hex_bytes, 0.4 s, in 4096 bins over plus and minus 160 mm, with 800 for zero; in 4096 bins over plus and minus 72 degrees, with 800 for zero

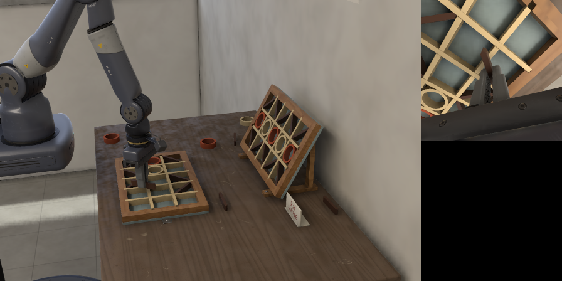R -209 698 1291, 0 100 0, -38 0 -93, 7. Base. Camera 755, -1 41 91, 100 2 0

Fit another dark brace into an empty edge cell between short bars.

76B8978348038028EFFFF800800800
